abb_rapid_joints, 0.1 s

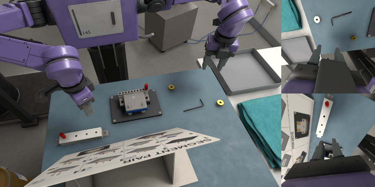R joints 114 32 75 100 -39 -102 -22, 482 -83 1031, 1 1 -100, -88 -48 -1, 28. L joints 153 88 41 117 -36 -127 53, 403 399 1041, 0 0 -100, -36 -93 1, 46. Torso joints 745. Base. Camera 817 40 1537, -57 10 -81, 21 98 -2
T_ROB_R: MoveAbsJ [114.0,31.8,74.9,100.0,-38.9,-101.7,-22.2], vmax, fine, tool0;
T_ROB_R: g_MoveTo 27.7;
T_ROB_L: MoveAbsJ [153.1,87.7,40.9,117.3,-36.3,-126.9,53.3], vmax, fine, tool0;
T_ROB_L: g_MoveTo 46.3;
Set_torso [745.3];
Set_base [0.0,0.0,0.0];

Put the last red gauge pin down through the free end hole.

T_ROB_R: MoveAbsJ [112.9,40.5,74.0,98.8,-40.3,-104.9,-29.9], vmax, fine, tool0;
T_ROB_L: MoveAbsJ [153.1,87.7,40.9,117.3,-36.4,-126.8,53.2], vmax, fine, tool0;
